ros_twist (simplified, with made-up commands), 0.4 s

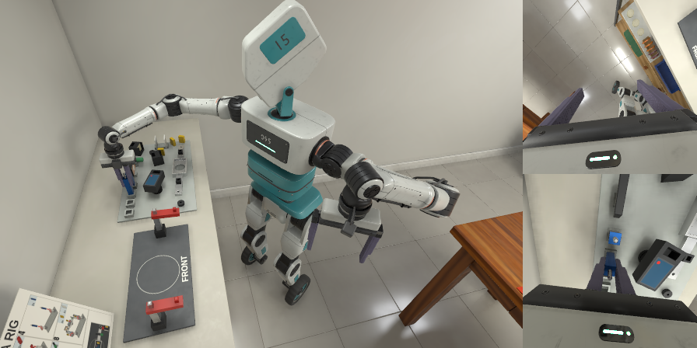R 506 -504 92, 0 0 -100, -85 53 0, 22. L 316 415 349, 0 0 -100, 48 -88 0, 128. Base. Camera 773 535 989, -56 -49 -67, -69 73 4

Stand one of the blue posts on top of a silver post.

right_twist: {linear: {x: 0.001, y: 0.001, z: 0.199}, angular: {x: 0.00, y: 0.00, z: 0.00}}
right_gripper: {position: 0.000}
left_twist: {linear: {x: 0.000, y: 0.000, z: 0.000}, angular: {x: 0.00, y: 0.00, z: 0.00}}
left_gripper: {position: 0.128}
cmd_vel: {linear: {x: 0.000, y: 0.000}, angular: {z: 0.000}}
